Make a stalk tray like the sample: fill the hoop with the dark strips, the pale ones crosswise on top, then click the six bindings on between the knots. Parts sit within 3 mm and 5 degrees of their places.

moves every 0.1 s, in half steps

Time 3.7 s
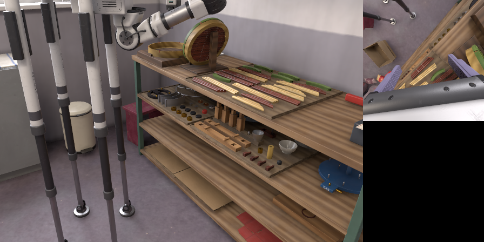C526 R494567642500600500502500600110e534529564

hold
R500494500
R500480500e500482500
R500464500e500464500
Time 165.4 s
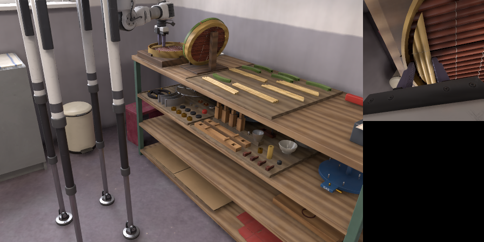C526 R474624790500600500557500418042e483556701

R501472497
R504448494
R505434487500500500508
R502436462
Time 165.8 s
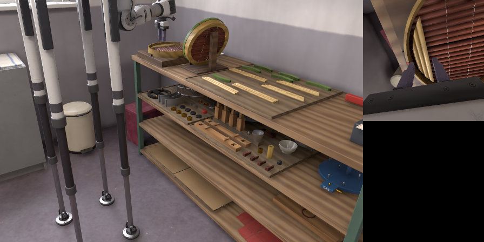C526 R474614788500600500557500418042e485551699

R493450431
R490466398498506501500
R488476375498512501500
R488482365498516501500e585478402
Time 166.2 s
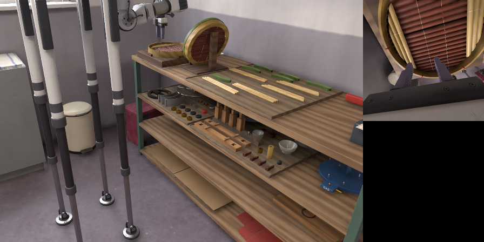C526 R472607767501600501553500415050e501543685

R490484361498520501500e576480400
R497486361498526501500e564474398
R501488361496530502500
R506488363497530503500
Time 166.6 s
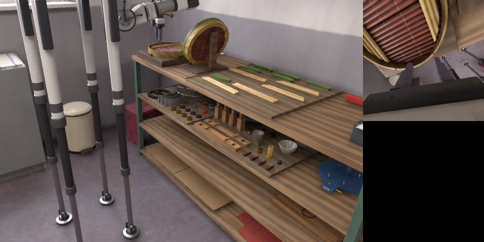C526 R471604740501600501537500407050e515538665

R511488364499530503500
R519490362498532501500
R524490365498532501500
R531490366496530502500e520488364
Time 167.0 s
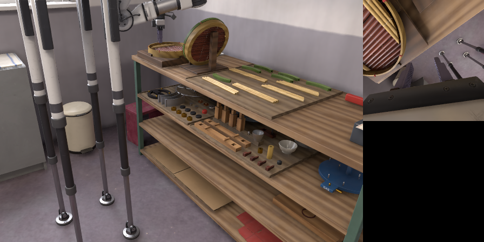C526 R475601712500600501516501401050e522532640

R537492368498530501500
R546494371498530501500
R554496374498532501500
R563496379498532501500
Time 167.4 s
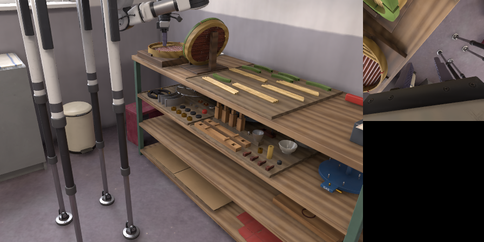C526 R485600686500600501495501400050e522531609

R571498382498530501500e454512340
R580498389498530501500e443518346
R587500395498530501500e435518362
R594502403500530500500e431516384
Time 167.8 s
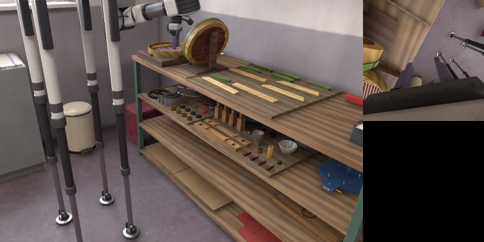C526 R501600664500600500474500403050e511533578

R600506407500530500500e433516404
R608506415498530501500e444514426
R613508421497530499500e457514448
R616508431499530498500
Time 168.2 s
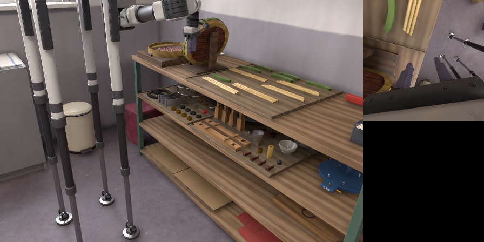C526 R522601647499600500455500411050e499537562

R620510435499532498500
R625510442499530498500
R628512448499530498500
R629512456499530498500
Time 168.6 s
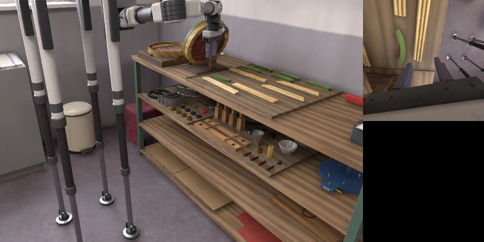C526 R544603636499600500439500421050e498539560

R630514459499530498500
R633514465499528498500
R635516470499526498500
R636516474499522498500
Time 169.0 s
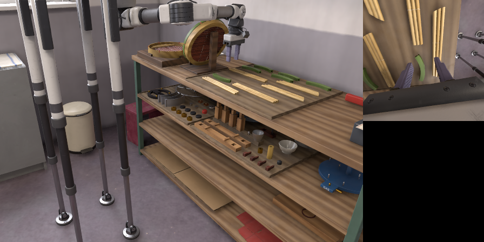C526 R573606627499600500423499436050e505542567

R634516479501518497500
R619516485501512497500
R600516491
R570518497
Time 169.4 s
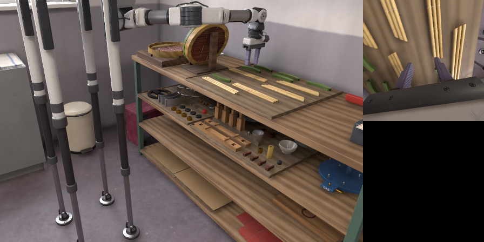C526 R595610623499600501419499442050e515547581

R546518501
R522512502
hold
R501500502
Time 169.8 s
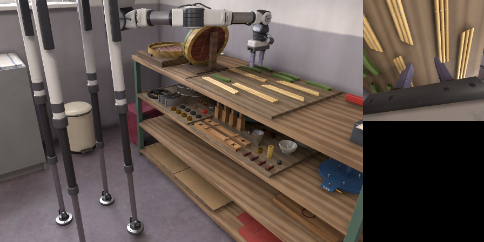C526 R599612623499600500419500442050e518549586

hold
hold
B503497500
B510490500
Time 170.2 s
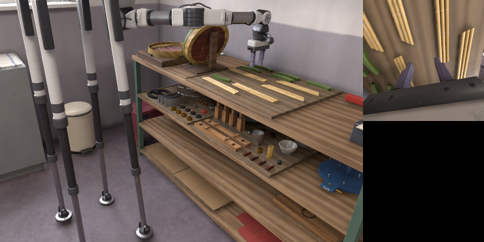C526 R600611623500600500419500442050e518549586

B520480500
B528471500
B533466500
B533467500
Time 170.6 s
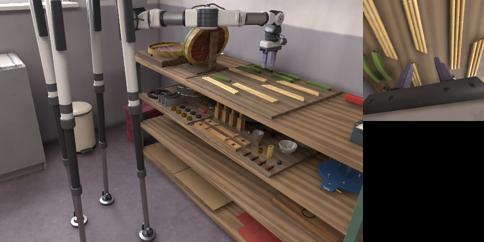C526 R614612621500600500419500442050e532549583

B528472499
B519481499
B508491500
hold
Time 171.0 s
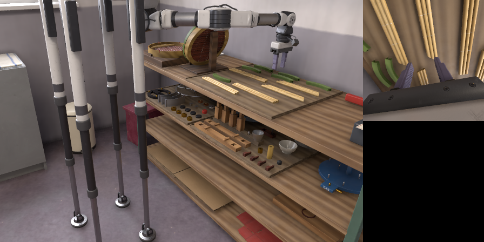C526 R626612619499600500419500442050e545549581

hold
hold
hold
hold
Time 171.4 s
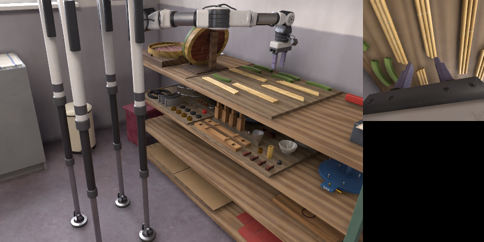C526 R625612619500600500419500442050e544549581

hold
R506490482
R514488460
R524504427
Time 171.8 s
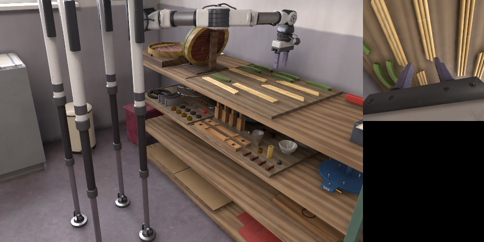C526 R627610614500600500419500442050e544548581

R529530412
R524562427499498498500
R514578460499498498500
R505572485
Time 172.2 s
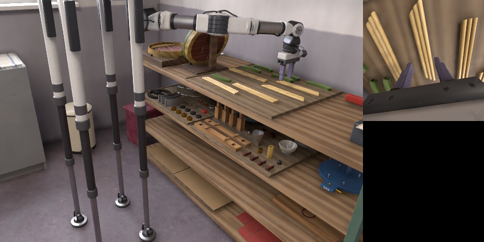C526 R631623601500600500419500441050e544554580

R501548497
R501524502
hold
hold
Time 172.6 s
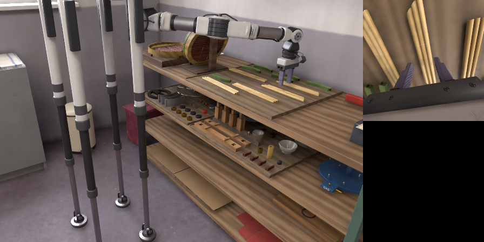C526 R631627601500600500419500441050e544558581

hold
hold
hold
R499500498
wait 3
R500514494500502500500
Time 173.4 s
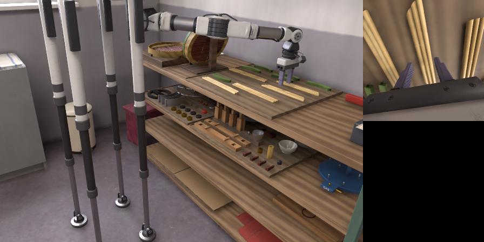C526 R631627601500600500419500441050e544558580

R500528489500504500500
R500540489
R503538497
R500532500
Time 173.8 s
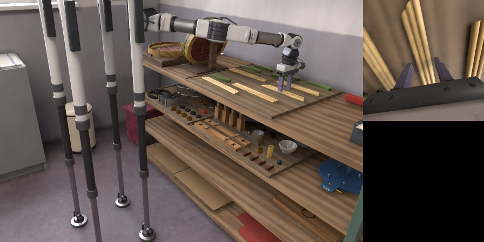C526 R631635599500600500418500443050e544561581

R500524500
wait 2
R500500500
R500500500500500500479
hold
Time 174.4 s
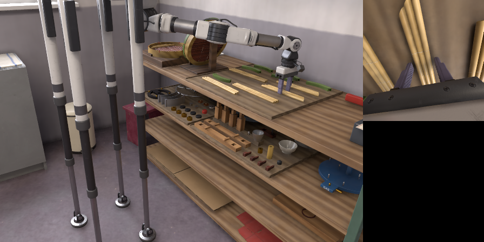C526 R631637599500600500418500443050e544563581

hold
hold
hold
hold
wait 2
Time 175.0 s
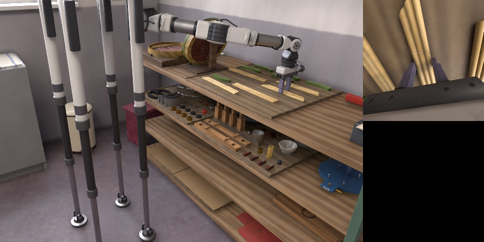C526 R631637599500600500418500443038e544563581

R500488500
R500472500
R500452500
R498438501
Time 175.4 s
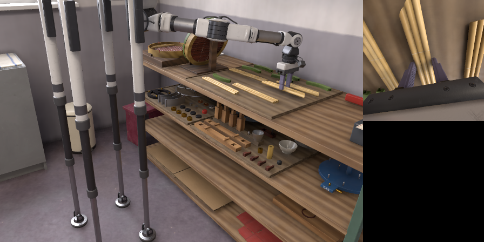C526 R631632599500600500418500443038e544560580

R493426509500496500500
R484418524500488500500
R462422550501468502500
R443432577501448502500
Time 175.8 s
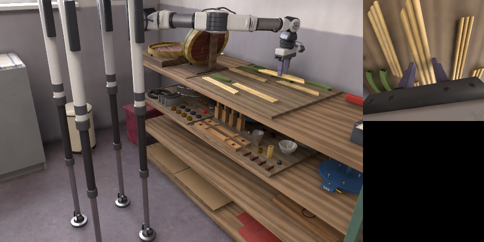C526 R626615606500600500428500431035e542551577

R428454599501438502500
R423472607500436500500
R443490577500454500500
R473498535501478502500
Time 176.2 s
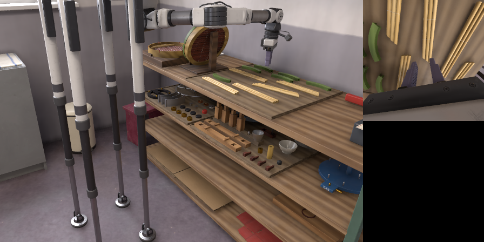C526 R614609624501600500457500410029e539546573

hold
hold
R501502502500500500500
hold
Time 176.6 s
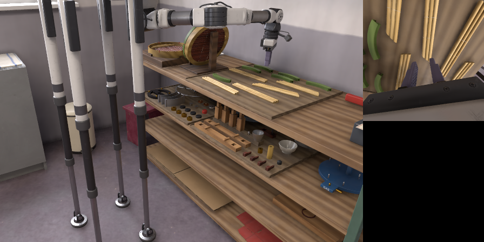C526 R614610624500600500458500409029e540546573

hold
hold
R514522481500510500521
R528542463500520500500
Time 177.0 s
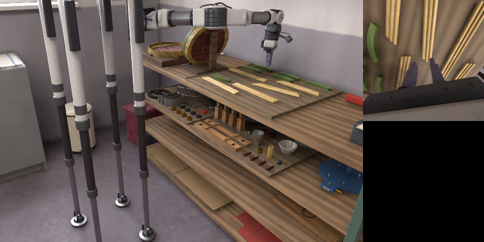C526 R614611623500600500456500410029e540547573

R537554452500526500500
R535552458500526500500
R532546461500524500500
R529542464500520500500
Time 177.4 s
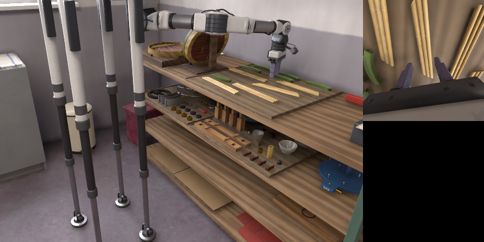C526 R622623613499600500439500421050e541553575

R524536469499516498500
R520530475499514498500
R511516485
R504506494500504500500
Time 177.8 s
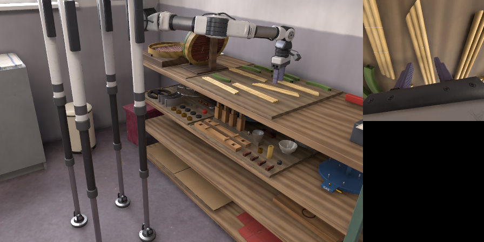C526 R625628609500600500433500426050e542556577

hold
R500500500
hold
R501506502
R498520501
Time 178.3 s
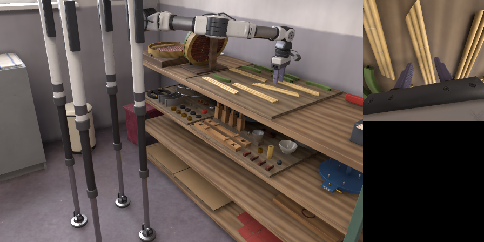C526 R625628609500600500433500426050e542557577

R498534501
R498538501
R500534500
R500526500
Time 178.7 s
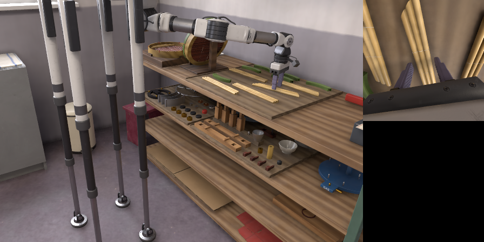C526 R625635609500600500433500426050e542560577

R500518500
hold
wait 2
R500500500500500500479
hold
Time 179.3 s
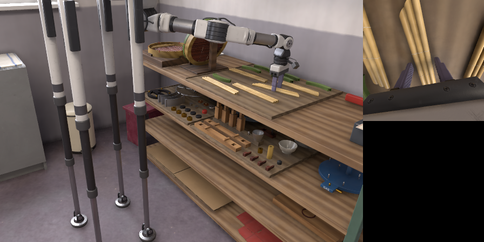C526 R625637609500600500433500426050e542561578

hold
hold
hold
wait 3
R500486500
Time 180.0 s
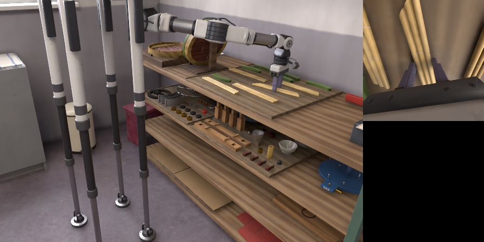C526 R625637609500600500433500426038e542561578

R500472500
R500452500
R498440501
R491424504
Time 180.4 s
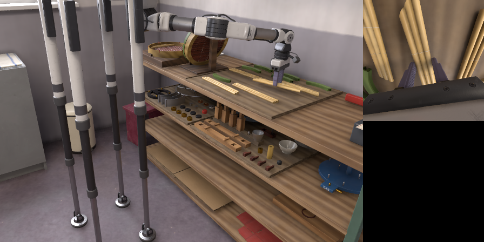C526 R625629609500600500433500426038e542557577

R477416512
R446418527
R416430543
R392454553
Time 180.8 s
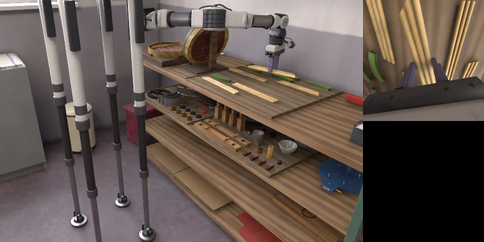C526 R618614613501600500433500426038e537547569

R384476559
R380494560e467482462
R382500559e476490473
R393504555e481492480
